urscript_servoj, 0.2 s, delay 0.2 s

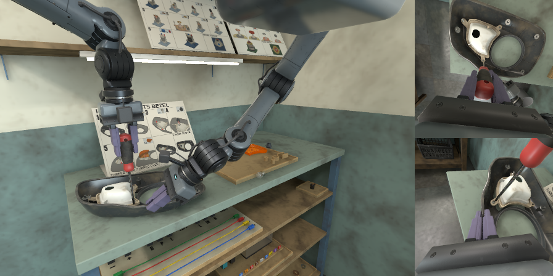R joints 40 5 -119 86 21 -42 -153, 278 196 896, 44 63 -65, 89 -22 39, 6. L joints 87 53 -115 128 -67 -19 -19, 331 235 1047, 3 -1 -100, -2 -100 1, 32. Torso joints 621. Base. Camera -224 364 1217, 79 -55 -26, -58 -82 -2
servoj([0.6898, 0.0901, -2.0745, 1.4939, 0.3673, -0.7286, -2.6711]) # right
rq_move(238) # right
servoj([1.5143, 0.9188, -2.0050, 2.2262, -1.1752, -0.3384, -0.3401]) # left
rq_move(169) # left
set_torso([0.621])
set_base([0.000, 0.000, 0.0000])

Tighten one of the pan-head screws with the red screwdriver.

servoj([0.6895, 0.0856, -2.0785, 1.4885, 0.3732, -0.7338, -2.6769]) # right
rq_move(254) # right
servoj([1.4691, 0.9041, -1.9478, 2.2172, -1.2400, -0.3506, 0.5252]) # left
rq_move(254) # left
